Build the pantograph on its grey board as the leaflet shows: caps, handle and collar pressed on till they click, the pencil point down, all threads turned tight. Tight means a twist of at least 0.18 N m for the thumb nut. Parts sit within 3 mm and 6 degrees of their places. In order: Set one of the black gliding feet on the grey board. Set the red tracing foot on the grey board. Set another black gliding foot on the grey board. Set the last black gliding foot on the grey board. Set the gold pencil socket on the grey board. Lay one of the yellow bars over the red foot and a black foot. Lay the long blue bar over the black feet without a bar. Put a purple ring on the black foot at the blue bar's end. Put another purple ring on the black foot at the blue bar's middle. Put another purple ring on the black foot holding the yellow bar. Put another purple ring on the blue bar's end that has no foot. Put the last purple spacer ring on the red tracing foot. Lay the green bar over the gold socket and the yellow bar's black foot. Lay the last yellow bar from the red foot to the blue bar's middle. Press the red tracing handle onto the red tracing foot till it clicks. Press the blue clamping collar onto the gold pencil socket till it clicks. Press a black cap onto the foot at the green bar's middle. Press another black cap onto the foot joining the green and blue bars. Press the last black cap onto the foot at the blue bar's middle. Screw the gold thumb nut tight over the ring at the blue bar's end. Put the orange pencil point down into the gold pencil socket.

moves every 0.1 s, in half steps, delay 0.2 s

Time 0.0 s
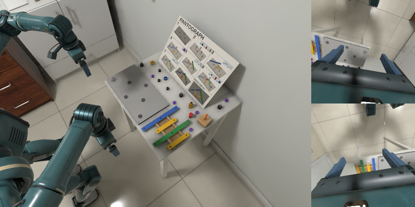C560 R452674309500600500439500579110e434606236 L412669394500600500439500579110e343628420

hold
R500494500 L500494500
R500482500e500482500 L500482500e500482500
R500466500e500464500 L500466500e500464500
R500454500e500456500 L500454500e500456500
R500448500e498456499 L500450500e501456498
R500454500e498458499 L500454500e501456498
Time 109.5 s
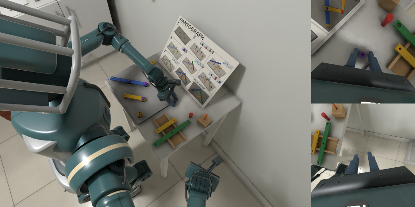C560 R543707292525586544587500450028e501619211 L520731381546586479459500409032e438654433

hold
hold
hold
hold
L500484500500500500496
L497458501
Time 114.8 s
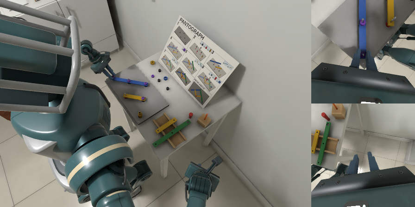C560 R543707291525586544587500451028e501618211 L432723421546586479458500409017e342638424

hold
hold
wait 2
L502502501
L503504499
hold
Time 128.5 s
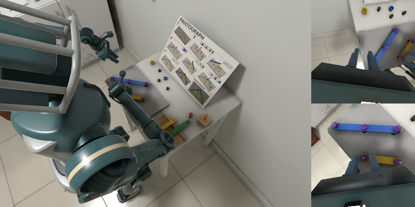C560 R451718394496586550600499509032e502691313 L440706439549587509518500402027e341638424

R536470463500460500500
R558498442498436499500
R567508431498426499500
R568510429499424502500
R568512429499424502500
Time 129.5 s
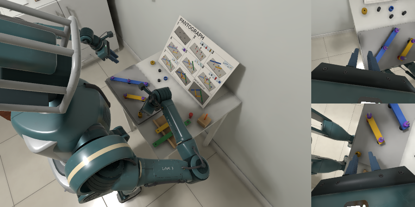C560 R482714362453587516531499595032e530674282 L440707439549587509518500402027e341638423

R577510422498422499500
R574510425498424499500
R571510431498430499500
R560510441498440499500
R540506463498460499500
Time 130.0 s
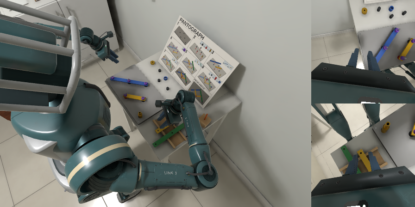C560 R503717341454587481462500592032e534667277 L440706439549587509518500402027e341638424

R521504481498478499500
R511502490501490498500
R506502496501496498500
hold
R500500500
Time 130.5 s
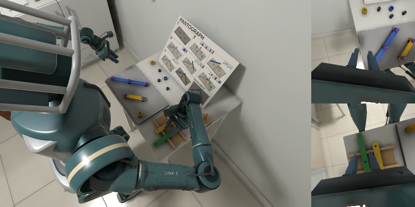C560 R509718335459587472443500582032e534665276 L440706439549587509518500402027e341638424

hold
hold
R500530500
R500556500499498502500
R500556500
R500540500
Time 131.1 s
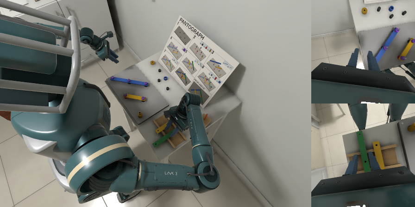C560 R509724335459587471442500582032e533668277 L440706439549587509518500402027e341638424

R499524502
R499510502
hold
hold
R500500500500500500484
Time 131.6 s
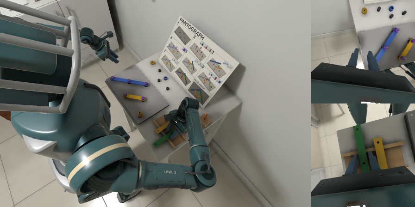C560 R509730336459587471442500582032e532670277 L440706439549587509518500402027e341638424

hold
hold
hold
R500496500
R500474500500500500493
R499450502500504500504
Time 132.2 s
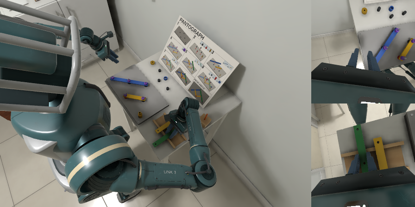C560 R509730336459587471442500582021e532670277 L440706439549587509518500402027e341638424

R491448511500518500500
R483458525500536500500
R475476537500552500500
R472488545500562500500
R470494548500566500500
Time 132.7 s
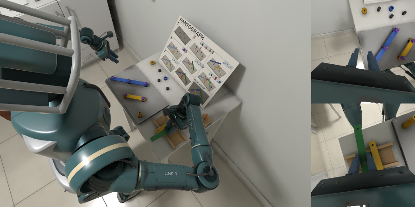C560 R506719340455587480459500591021e534667275 L440706439549587509518500402027e341638424

R470494548502568501500
R471494551502568501500
R472496553500568500500
R472496553500568500500
R473496552500568500500
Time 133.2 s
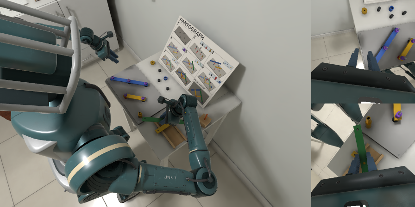C560 R498717353451587511522500598021e532671272 L440706439549587509518500402027e341638424

R476498546500568500500
R479498543500570500500
R482498542500568500500
R482498542500568500500
R482498542500570500500
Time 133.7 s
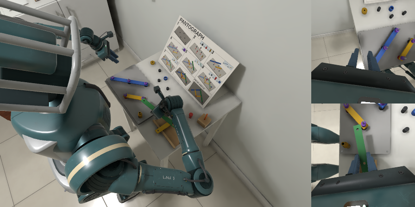C560 R492716366468587538577500564021e529676274 L440706439549587509518500402027e341638424

R482498540501568498500
R483500539501566498500
R485500535500560500500
R489500526500544500500
R494498515500526500500
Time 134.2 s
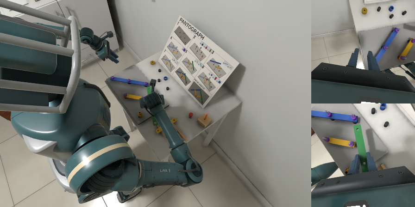C560 R486716378497587550600500506021e522685287 L440706439549587509518500402027e341638424

R498500506500512500500
R499500502500504500500
hold
R500500500
hold
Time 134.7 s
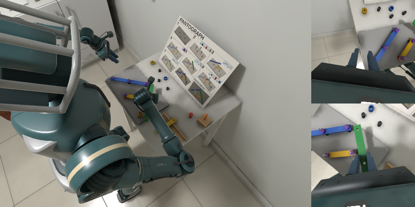C560 R485716381506587549599500488021e519687291 L440706439549587509518500402027e341638424

hold
R491502511
R482504523
R474504535
R469504541
R471504537
R476506529
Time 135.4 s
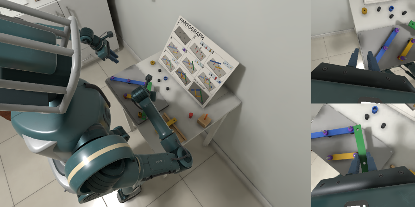C560 R481717386506587549599500488021e515688299 L440706439549587509518500402027e341638424

R486506518502498501500
R492506508
R497506503
R499504502
R500502500
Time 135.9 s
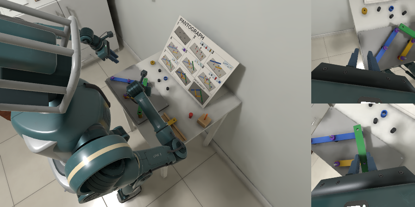C560 R476718392505586550599500489021e512689303 L440706439549587509518500402027e341638424

hold
hold
R502502501
R503504499
R501506498
R500506500501500498500
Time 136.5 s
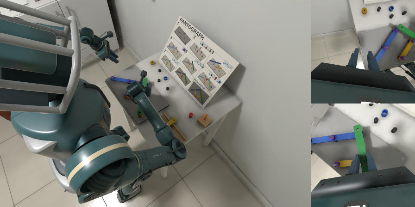C560 R476719392505587550599500489021e512689303 L440706439549587509518500402027e341638424

R500508500
R500508500
R500506500
hold
hold
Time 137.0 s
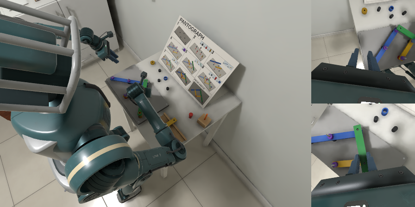C560 R476721392506586550599500489021e512690302 L440706439549587509518500402027e341638424

R500500500
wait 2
R500504500
R500510500
R500512500
R500510500
R500506500
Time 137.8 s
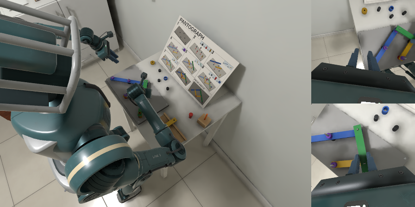C560 R476723392506586550599500489021e512690302 L440706439549587509518500402027e341638424

hold
hold
hold
R500500500500500500511
hold
hold
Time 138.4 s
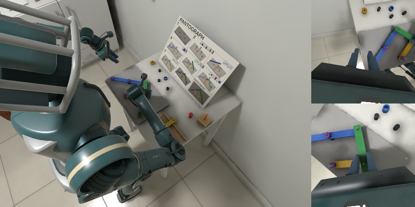C560 R476724392506586550599500489024e512690302 L440706439549587509518500402027e341638424

hold
R500486500
R500462500
R504450495500490500500
R512458483500472500500
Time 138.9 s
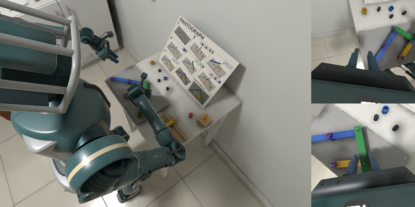C560 R476720392506586550599500489032e512689303 L440706439549587509518500402027e341638424

R521478472498450499500
R529498464498434499500
R532508457499424502500
R533510453499422502500
R533508453500422500500
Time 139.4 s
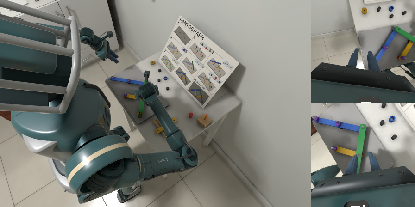C560 R482715384481587546592500538032e524680292 L440706439549587509518500402027e341638424

R532508451500422500500
R533508449498420499500
R536506448497420501500
R536504448499422502500
R538502449500422500500
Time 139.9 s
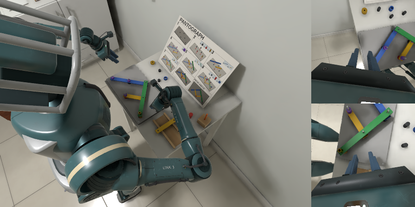C560 R492717370455587521542500591032e531672285 L440706439549587509518500402027e341638423

R540502448498420499500
R542502448498420499500
R541502450500424500500
R538502453500432500500
R530500465500448500500
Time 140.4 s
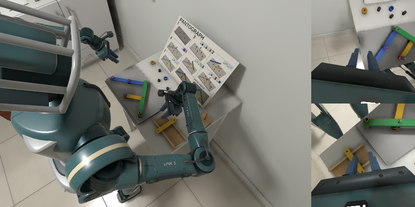C560 R503718356453587485470500595032e533666289 L440706439549587509518500402027e341638424

R520500478498466499500
R511500490498482499500
R504502495500490500500
hold
R500500500
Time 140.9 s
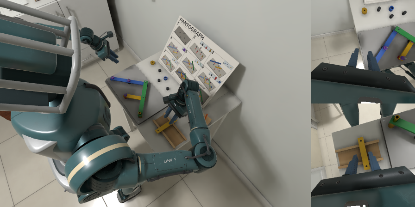C560 R508718350460587471443500582032e533664291 L440706439549587509518500402027e341638424

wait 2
R500520500
R500540500
R500548500
R500544500
R500534500
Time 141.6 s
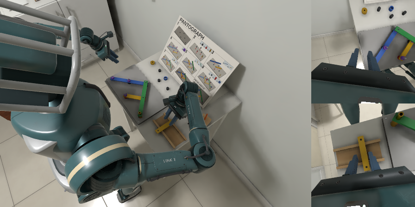C560 R508724350460587471443500582032e532667292 L440706439549587509518500402027e341638424

R499518502
R500508500
R500504500
hold
hold
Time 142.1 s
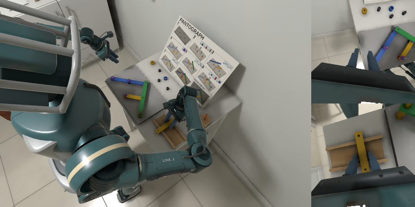C560 R508730350460587471443500582032e531669292 L440706439549587509518500402027e341638424

hold
R500500500500500500483
hold
hold
hold
hold
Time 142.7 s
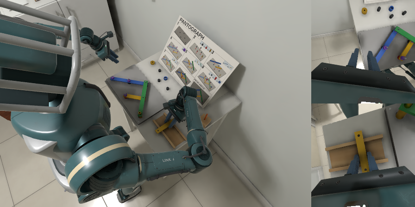C560 R508730350460587471443500582022e531669292 L440706439549587509518500402027e341638424

R500500500500500500493
R500486500500500500504
R500462500
R497442501500502500500
R494434504499504502500
R483446514499520502500
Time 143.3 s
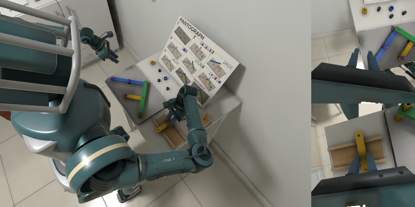C560 R508725350460587471443500582021e532666291 L440706439549587509518500402027e341638424

R468474528500544500500
R456494536500558500500
R452502540500564500500
R451502542500564500500e497512481
R454504541502566501500
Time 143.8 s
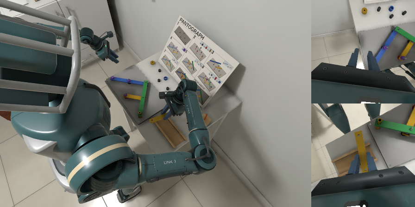C560 R500716357452587487475501597021e533667289 L440706439549587509518500402027e341638424

R454504541502566501500
R453502543500564500500
R455502544500564500500
R456502542500566500500
R456502540500566500500
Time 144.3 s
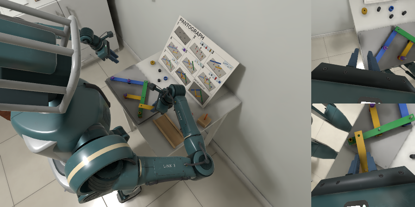C560 R487716369454587518536500593021e531671286 L440706439549587509518500402027e341638424

R461500540500564500500
R464500539500566500500
R463500536500566500500
R463500536500566500500
R462500538500566500500
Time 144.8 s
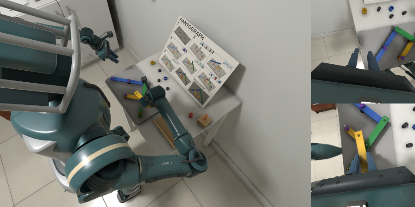C560 R476716380472587541583500555021e526678292 L440706439549587509518500402027e341638424

R463500534500564500500
R467500531501560498500
R474500524501548498500
R485498515502530501500
R492500508502516501500
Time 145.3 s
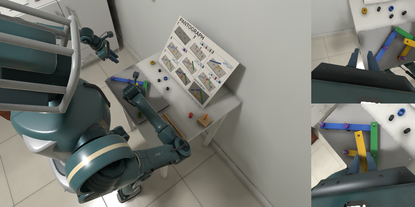C560 R465716389500587550600500499021e512687307 L440706439549587509518500402027e341638424

R497500503
R497500501500502500500
hold
hold
hold
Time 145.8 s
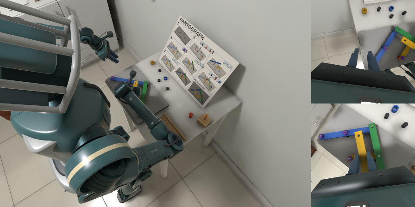C560 R464716391506586550599501488021e509688309 L440706439549587509518500402027e341638424

R489502510
R476504525498500499500
R465506535
R458504541e476484551
R463504536e482478547
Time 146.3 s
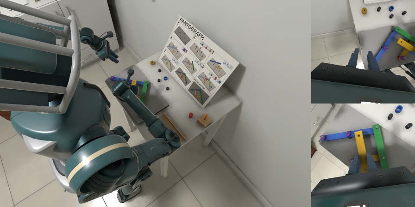C560 R459717395506587549599500488021e505688315 L440706439549587509518500402027e341638424

R470506528e487478536
R481506518e494482524
R492506509e501486513
R497506503
R500504500
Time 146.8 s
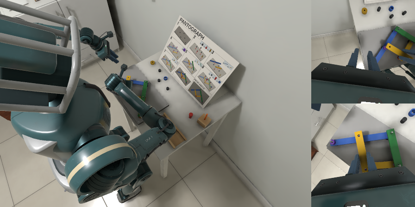C560 R452719402506587549599500488021e502682324 L440707439549587509518500402027e341638424

R500504500
R500502500
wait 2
R500500500
R500502500499500502500
R500504500
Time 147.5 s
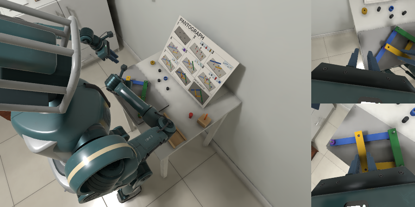C560 R452720402506587549599500488021e502682324 L440706439549587509518500402027e341638424

R500506500
R500508500
R500508500
hold
hold
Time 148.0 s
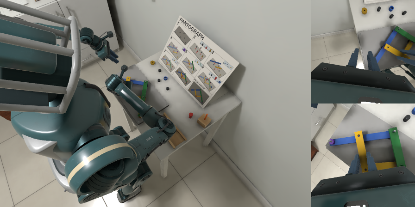C560 R452721402505587549599501488021e502683323 L440706439549587509518500402027e341638424

hold
R500504500
R500508500
R500510500
R500510500
hold
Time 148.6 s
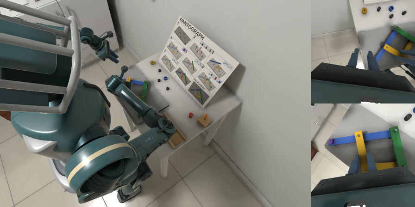C560 R452723402505587549599501488021e502684323 L440706439549587509518500402027e341638424

hold
R500500500
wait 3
R500500500500500500514
hold
hold
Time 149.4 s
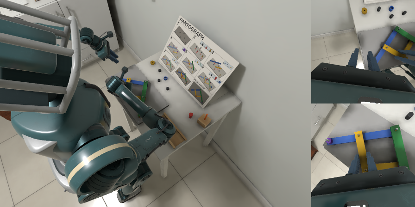C560 R452724402505587549599501488021e502684322 L440706439549587509518500402027e341638424

hold
R500486500
R500460500
R517452492
R550462476
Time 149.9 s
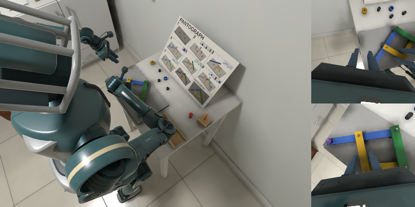C560 R452721402505587549599501488035e503683323 L440706439549587509518500402027e341638424

R582478461500502500500
R604494451
R612504448500502500500
R613506446
R613506446498502499500
